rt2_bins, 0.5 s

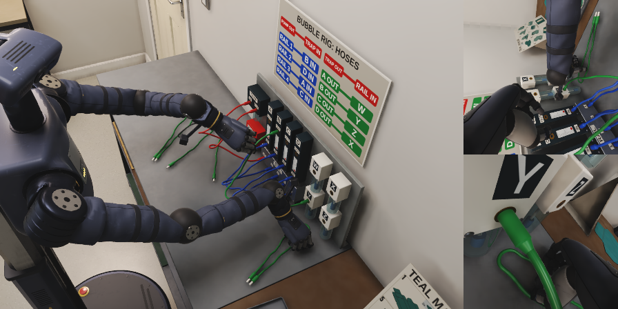R 698 -231 -3, 0 -1 -100, 48 -88 0, 7, tips 17 31 106, 18 63 107, 6 43 74, -10 40 66, -21 39 60. L 611 -22 286, 72 15 -68, -21 98 0, 11, tips 15 -28 124, 15 -66 125, 6 -43 74, -10 -40 66, -21 -39 59. Base. Camera 230 -844 1157, 26 66 -71, 93 -36 0

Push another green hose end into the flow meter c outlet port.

0 128 128 127 128 128 128 254 128 132 128 128 125 129 128 128 128 128 128 128 128 128 128 128 128 128 128 128 128 225 128 128 128 128 128 128 128 128 128 128 128 128 128 128 128 128 128 128
